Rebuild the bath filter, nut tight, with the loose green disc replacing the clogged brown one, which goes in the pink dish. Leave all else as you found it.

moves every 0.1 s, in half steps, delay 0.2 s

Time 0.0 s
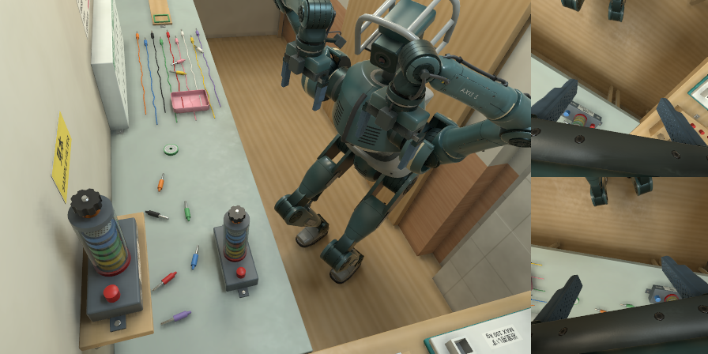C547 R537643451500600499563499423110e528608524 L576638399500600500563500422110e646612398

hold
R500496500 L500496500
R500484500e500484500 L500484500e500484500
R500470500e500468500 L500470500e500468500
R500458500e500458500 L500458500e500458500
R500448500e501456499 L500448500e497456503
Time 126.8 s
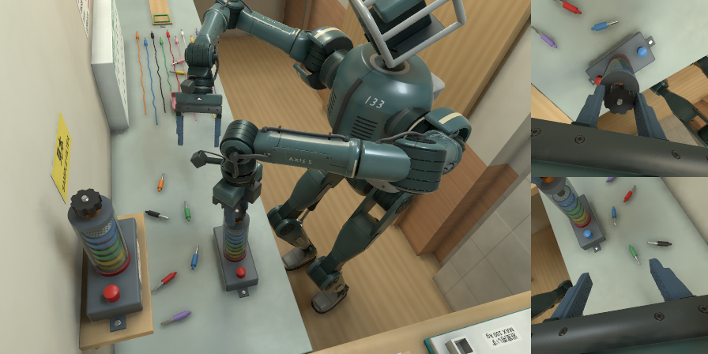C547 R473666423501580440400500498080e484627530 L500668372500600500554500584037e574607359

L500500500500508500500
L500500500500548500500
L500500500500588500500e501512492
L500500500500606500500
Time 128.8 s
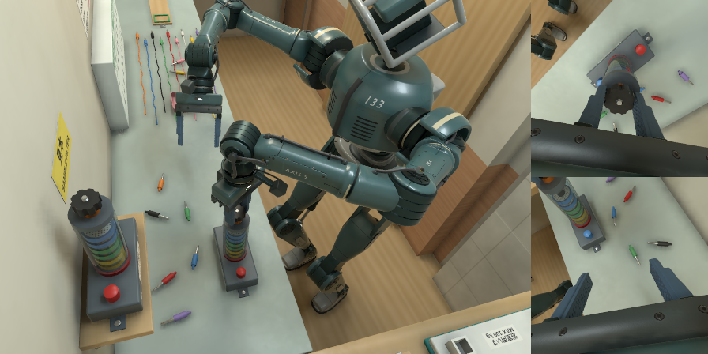C547 R473666423501580440400500498080e484627530 L500668372500600500429500430037e572620353

L500502500500612500500e498508498
L500502500500610500500
L500502500500612500500
L500502500500612500500e498508498
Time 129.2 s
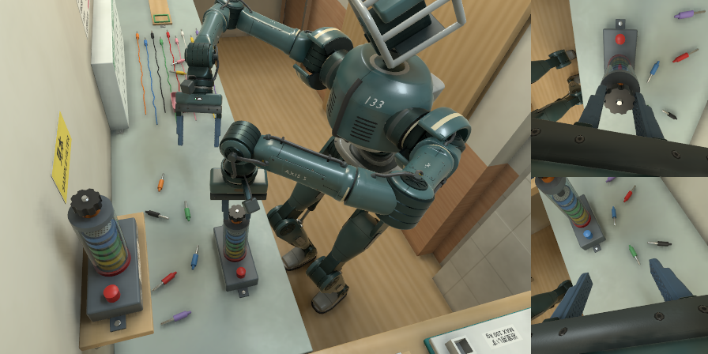C547 R473666423501580440400500498080e484627530 L500668372500600500400500505037e572622352

L500502500500612500500
L500502500500610500500
L500502500500612500500e498506500
L502502500500612500500
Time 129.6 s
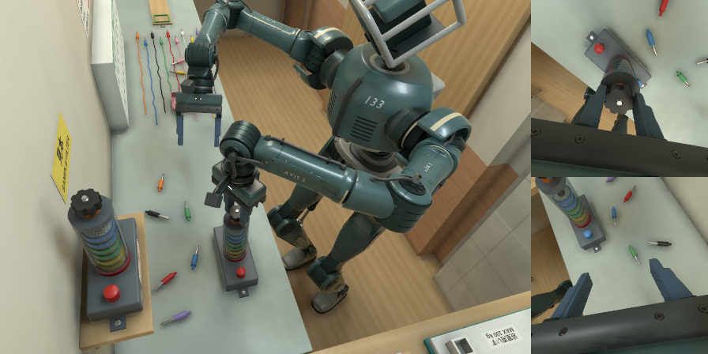C547 R473666423501580440400500498080e484627530 L500668372500600500437500578037e572624352

L502502500498604500500
L502502500498564500500
L502502500500522500500
hold
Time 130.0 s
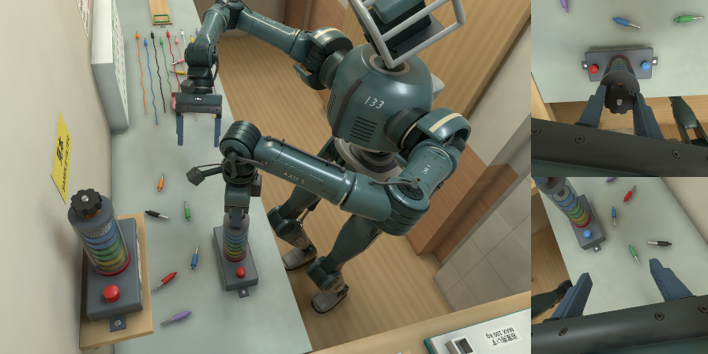C547 R473666423501580440400500498080e484627530 L500668372499600500509500600037e571626351

hold
L502502500498500500510
L500502500498500500508
hold
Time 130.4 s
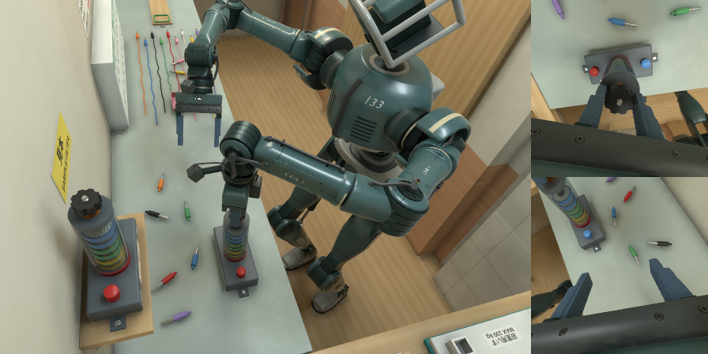C547 R473666423501580440400500498080e484627530 L500668372499600500513500599037e571627351

hold
L500500500500492500500
L500498500500452500500e504490501
L500498500500412500500
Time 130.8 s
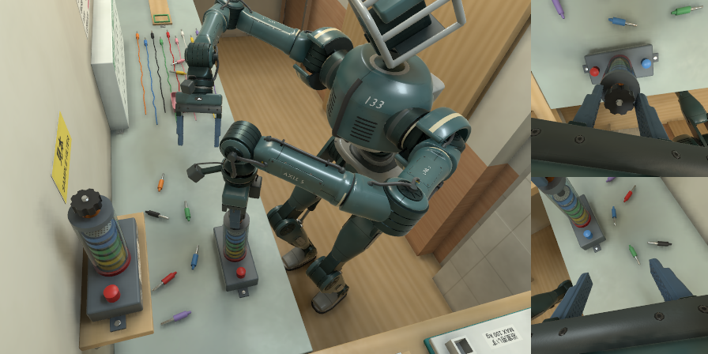C547 R473666423501580440400500498080e484627530 L500668372500600499512501599045e571627351

L500500500500394500500
L500502500502390500500e502494500
L500500500500388500500
L500498500500386502500e502486502
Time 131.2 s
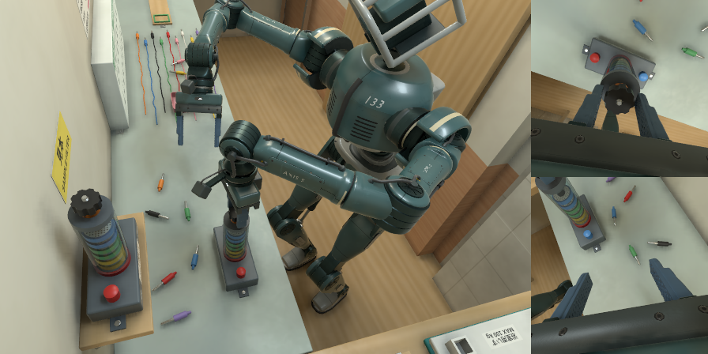C547 R473666423501580440400500498080e484627530 L500668372500600500451500587045e571625352

L500500502500388502500
L500500500500388500500
L500500500500390500500e502490502
L500500500500388500500
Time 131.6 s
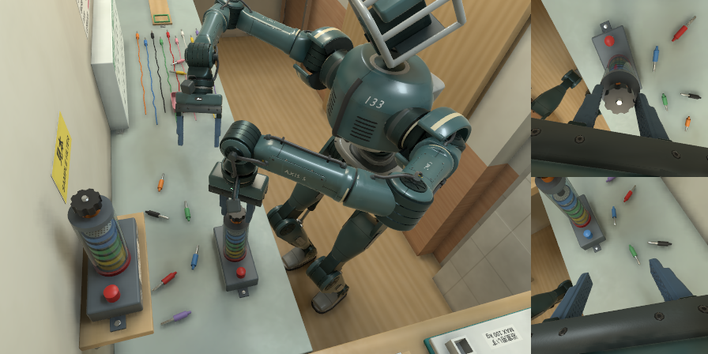C547 R473666423501580440400500498080e484627530 L500668372500600500402500522045e572623352

L500500500500388500500e506486503
L500500498500388500500
L500498500500390500500
L500500500500388500500e501488504
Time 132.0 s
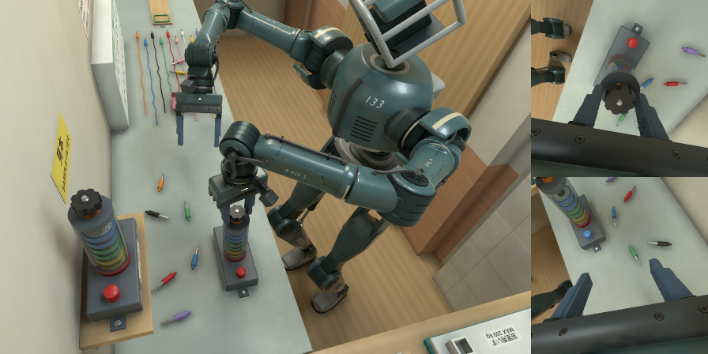C547 R473666423501580440400500498080e484627530 L500668372500600500419500442045e572621353

L500500500500388502500
L500500502500388502500
L500500500500390500500e503486505
L500500500500388500500
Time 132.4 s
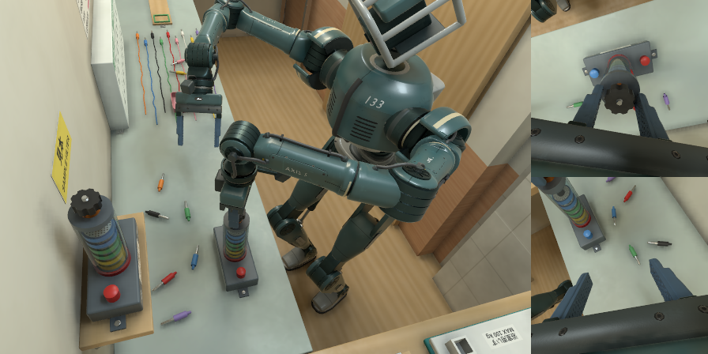C547 R473666423501580440400500498080e484627530 L500668372500600500488500401045e573619353

L500498500500386500500
L500500500500388502500e503484507
L500500500500390502500
L500500500502390500500
